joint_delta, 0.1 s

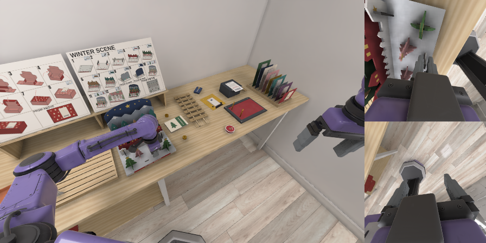R joints 170 64 29 117 -22 -114 75, 400 -320 360, 0 0 -100, 0 -100 0, 94. L joints 53 50 112 104 -80 -106 35, 480 208 56, 1 -1 -100, -75 -66 0, 13. Torso joints 786. Base. Camera 128 13 701, 67 11 -74, 16 -99 0

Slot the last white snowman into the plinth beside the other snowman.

R501502499502499500501500 L522515518528551452531500 B500500500
